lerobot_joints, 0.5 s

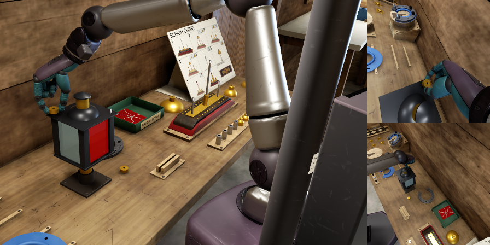R joints 7 28 37 86 9 41 -43, 545 265 235, -1 0 -100, 49 87 0, 9, tips 9 29 125, 20 62 125, 7 45 70, -10 42 61, -21 40 56. Torso joints 646. Camera -295 596 665, 65 -60 -46, -64 -76 8
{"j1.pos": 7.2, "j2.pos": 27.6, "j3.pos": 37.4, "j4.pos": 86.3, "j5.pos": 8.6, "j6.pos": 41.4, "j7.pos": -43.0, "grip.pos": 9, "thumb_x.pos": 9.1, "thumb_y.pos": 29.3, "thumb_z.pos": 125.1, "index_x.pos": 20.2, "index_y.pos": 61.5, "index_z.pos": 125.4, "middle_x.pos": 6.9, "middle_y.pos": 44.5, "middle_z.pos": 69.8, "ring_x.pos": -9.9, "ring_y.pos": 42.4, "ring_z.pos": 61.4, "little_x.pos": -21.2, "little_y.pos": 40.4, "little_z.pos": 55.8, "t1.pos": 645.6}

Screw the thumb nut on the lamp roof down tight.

{"j1.pos": 7.1, "j2.pos": 27.5, "j3.pos": 37.3, "j4.pos": 86.3, "j5.pos": 8.5, "j6.pos": 41.4, "j7.pos": -42.9, "grip.pos": 16, "thumb_x.pos": 16.0, "thumb_y.pos": 24.0, "thumb_z.pos": 124.2, "index_x.pos": 15.1, "index_y.pos": 67.7, "index_z.pos": 124.4, "middle_x.pos": 6.9, "middle_y.pos": 44.5, "middle_z.pos": 69.0, "ring_x.pos": -9.9, "ring_y.pos": 42.3, "ring_z.pos": 61.4, "little_x.pos": -20.8, "little_y.pos": 40.4, "little_z.pos": 55.9, "t1.pos": 645.6}
